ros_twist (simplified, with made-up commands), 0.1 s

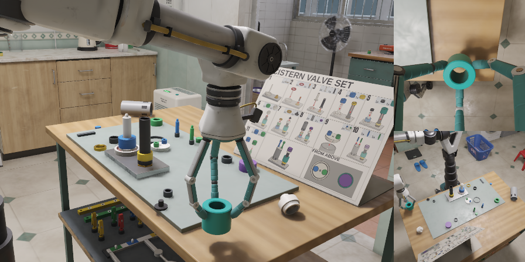R 277 -595 880, 0 0 -100, -60 -80 0, 48, tips 0 -29 199, 26 16 199, -27 16 199. Base. Camera -204 -1025 1240, 66 68 -31, 72 -69 3

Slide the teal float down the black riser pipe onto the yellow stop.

twist: {linear: {x: 0.058, y: 0.216, z: 0.132}, angular: {x: 0.00, y: 0.00, z: 0.00}}
gripper: {position: 0.033}
thumb: {thumb_x: 0.000, thumb_y: 0.000, thumb_z: 0.000}
index: {index_x: 0.000, index_y: 0.000, index_z: 0.000}
middle: {middle_x: 0.000, middle_y: 0.000, middle_z: 0.000}
cmd_vel: {linear: {x: 0.000, y: 0.000}, angular: {z: 0.00}}
